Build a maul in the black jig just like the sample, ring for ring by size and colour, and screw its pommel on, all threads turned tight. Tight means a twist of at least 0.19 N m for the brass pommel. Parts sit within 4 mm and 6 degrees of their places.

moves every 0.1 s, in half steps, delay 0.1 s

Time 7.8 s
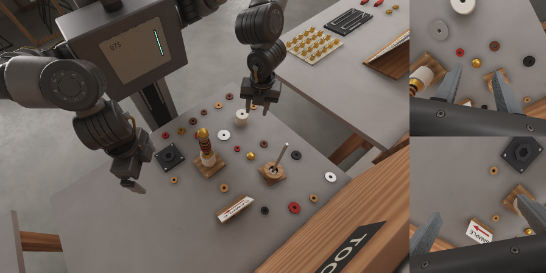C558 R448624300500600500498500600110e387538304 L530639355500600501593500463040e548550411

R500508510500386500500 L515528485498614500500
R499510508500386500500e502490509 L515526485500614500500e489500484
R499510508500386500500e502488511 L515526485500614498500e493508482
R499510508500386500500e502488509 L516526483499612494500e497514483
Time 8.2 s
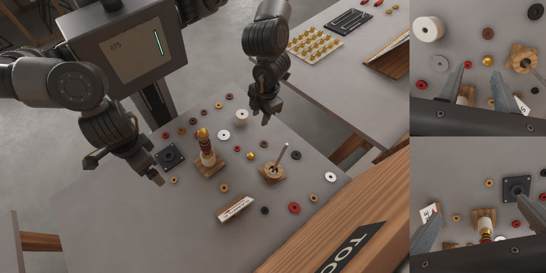C558 R448626302500600500425500566110e387537305 L534645352500600500536500407040e547552407

R500510508500388500500e504490509 L516528483498610489500e503520484
R502510509500386500500e504490509 L518528481493608482500e506518491
R500508508500388500500e503494507 L518526479490604480500
R499508508500388500500e499506496 L517524477484598479500
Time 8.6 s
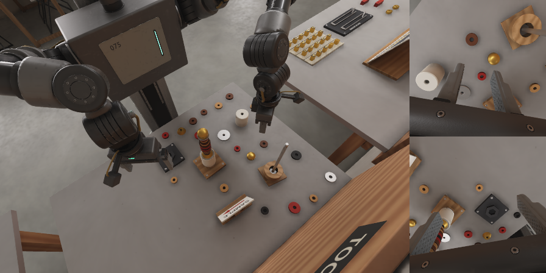C558 R448628304500600500401500489110e388534307 L537651348507600496457500409040e548555404

R500510508498388498500 L515522474479594480500e529522528
R503510505490398488500 L511522472475586483500e550546546
R507508503482412476500 L511524472470576486500e555558555
R509504504480428464500 L512526468463562489500e552558561
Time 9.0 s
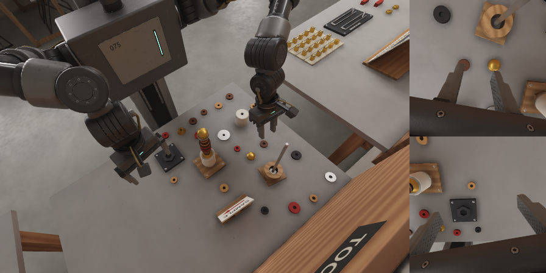C558 R448630305504600498438500422110e387534306 L540656342512596476410500456040e553560409

R511500504482440456500 L510528459457546492500
R510500502485450452500 L511532451451526493500
R511502504491456451500 L514534448450508495500
R513500507495458450500 L515528454460500496500
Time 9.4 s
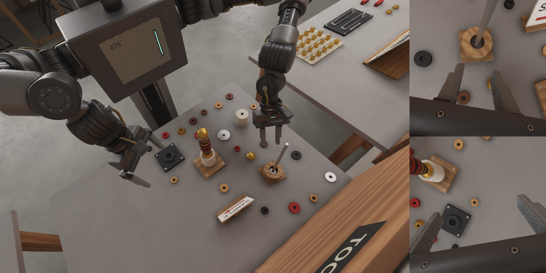C558 R450631306535593493480500402110e370539301 L543662334506584446401500490040e563574421

R511496508500460449500 L509516465474498497500
R509496508503462450500 L501506482486500499500
R506496509505462450500 L499502494
R506494511510464449500
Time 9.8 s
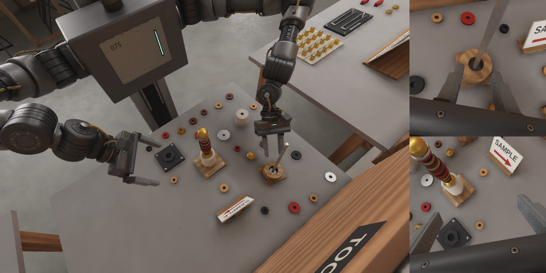C558 R453631308566575507510500400110e348558293 L545666327507571430401500490040e566585424

R506494513512464449500e440596495
R504494513515464452500e458582496
R502494513519464453500e479574494
R500494512520464457500
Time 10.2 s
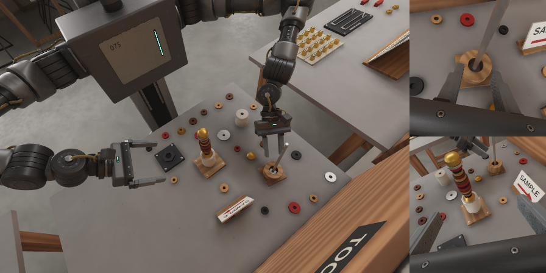C558 R454629311583547531535500407110e335578291 L545666326507571430400500490040e566586425

R500496512519468463500
R500498510515476474500
R499500506511484484500
R499498504506492491500
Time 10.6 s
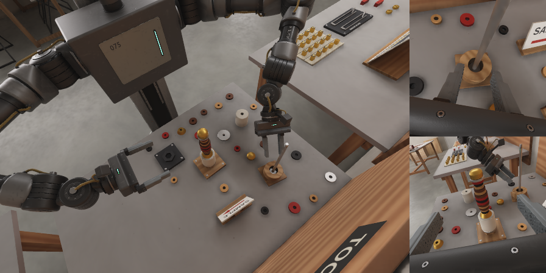C558 R454628313582519554555500417110e337589289 L545666326507571430400500490040e566586425

hold
hold
hold
L499508494
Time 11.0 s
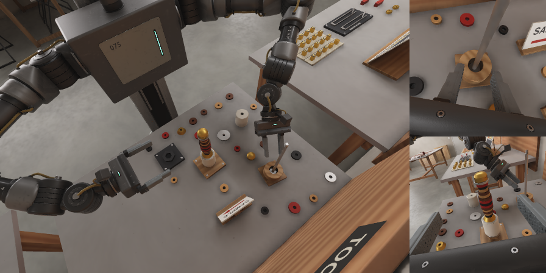C558 R454628313581514558558500419110e337591289 L545666326507571430400500490040e566586424

L501516484
L504524468
L506526458
L504520460
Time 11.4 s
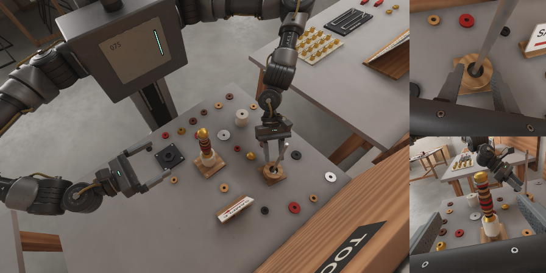C558 R454628313581514557558500419110e338591289 L545670322507571430400500490040e565588421

L502508470
L501500486
hold
hold
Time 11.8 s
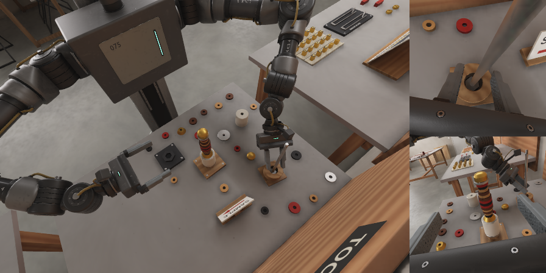C558 R454628313581514558558500419110e338591289 L546672317507571430400500490040e563590416

L500500500500500500460
hold
hold
hold
hold
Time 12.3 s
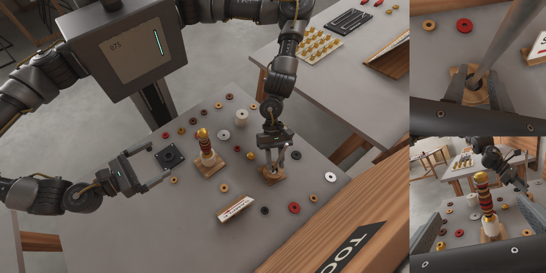C558 R454628313581514558558500419110e338591289 L546672317507571430400500490023e563590416

hold
hold
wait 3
R500498500 L500498500e498492498
R500492500 L500492500e498486498
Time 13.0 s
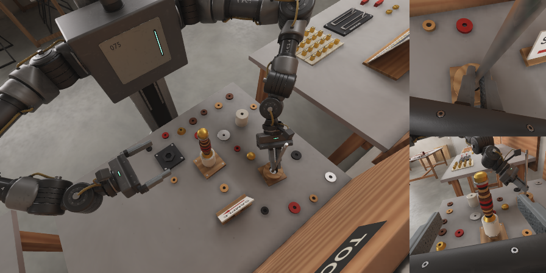C558 R454628313581514557558500419110e338591289 L546672317507571430400500490009e563590416

R500484500e502482498 L500482500e498478498
R500474502e502472500 L500472500e500474500
R500466502e500466500 L500464500e500468502
R498458502e498464502 L500456502e502462502
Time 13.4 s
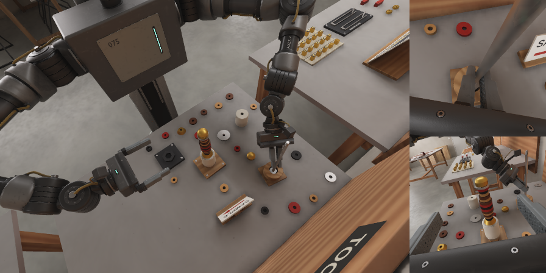C558 R454624313581514558558500419110e338588288 L546668316507571430400500490009e563586415

R498456500e498462502 L500452502e502458502
R500460500e500464500 L500458500e500460500
R500464500e502464500 L500462500e502462498
R500462500e502460500 L500460500e502462500
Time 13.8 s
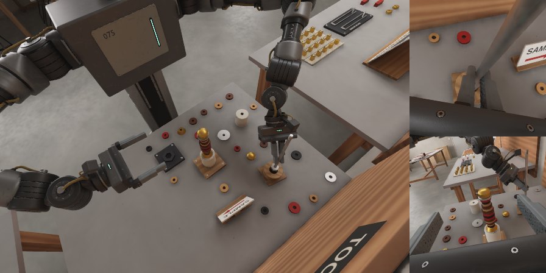C558 R454615313581514558558500419110e337580289 L546659317507571430400500490009e563578416

R500456500e500456500 L500456500e500456500
R500454502e500456500 L500454502e500454500
R500456502e500456500 L498454502e500456500
R498456500e500456500 L500454502e502458502
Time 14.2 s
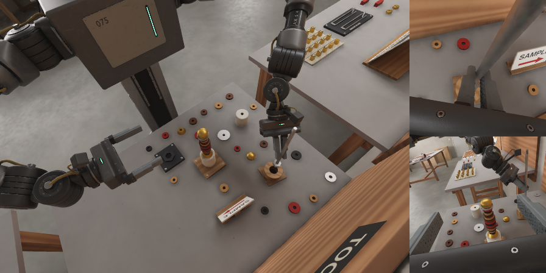C558 R454606313581514558558500419110e337571289 L546650317507571430400500490009e563569415

R500454500e500454500 L500454500e500456500
R500456500e500458500 L500458500e500458500
R500456502e500458500 L500454500e500456500
R498458500e500458500 L500456500e500456500
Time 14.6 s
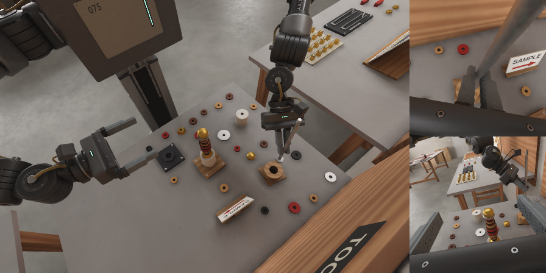C558 R454597313581514558558500419110e337562289 L546641317507571430400500490009e563560416

R500458500e502458500 L500458502e500456498
R500456500e502458500 L498456502e502456502
R500454502e500456500 L500454500e502456500
R500454502e500454500 L500452500e500454500
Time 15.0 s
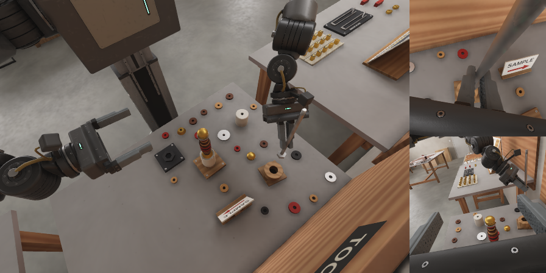C558 R454588313581514558558500419110e337553289 L546631317507571430400500490009e563551416

R500454502e500454500 L500452502e500452500
R500454500e502454500 L500452502e502454502
R500456500e502454500 L500454500e502458502
R500458500e502456500 L498458500e500458500
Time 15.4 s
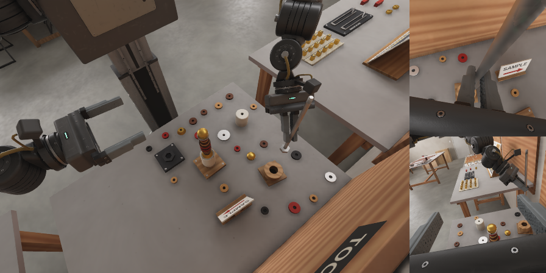C558 R454578313581514557558500419110e337543289 L546622317507571430400500490009e563541416

R500462500e500462500 L500460500e500460498
R498460502e500460500 L500458500e500458500
R498460502e500460500 L500460500e500460500
R500460502e500462500 L498460502e500462500
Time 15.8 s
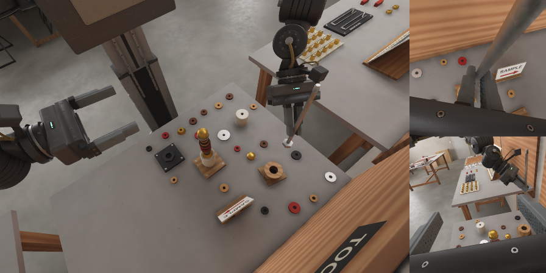C558 R454570313581514558558500419110e337534289 L546613316507571430400500490009e563532416

R500462500e500464500 L500460502e502460500
R500460500e500460500 L500458500e500458500
R500458500e502458500 L500458500e502458498
R500462502e504458499 L500462500e500462498
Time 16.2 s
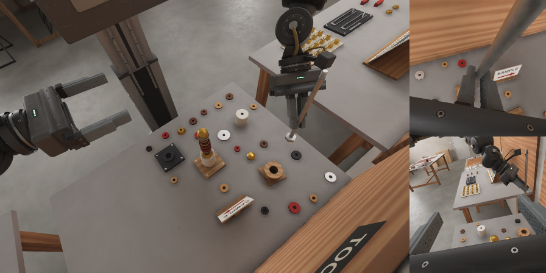C558 R454561313581514557558500419110e337526289 L546605316507571430400500490009e563524415

R500472502e504466499 L500472502e500468498
R500482500e502480498 L500482502
L500490500
R498498500 L500496500
